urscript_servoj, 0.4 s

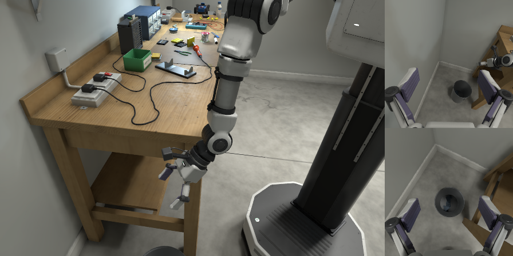R joints 88 -13 76 40 30 164, 663 -183 784, 61 -19 -77, -25 -97 4, 96. L joints 129 45 130 120 -51 -14, 535 270 1088, 77 -56 -32, -54 -83 13, 96. Torso joints 783. Camera 888 216 1351, -49 -64 -59, -80 60 3
servoj([1.5400, -0.2201, 1.3322, 0.7005, 0.5251, 2.8664]) # right
rq_move(1) # right
servoj([2.2524, 0.7778, 2.2639, 2.0885, -0.8930, -0.2422]) # left
rq_move(0) # left
set_torso([0.783])

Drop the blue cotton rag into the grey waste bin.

servoj([1.5487, -0.2238, 1.3403, 0.7111, 0.5229, 2.8606]) # right
servoj([2.2532, 0.7788, 2.2642, 2.0888, -0.8916, -0.2429]) # left
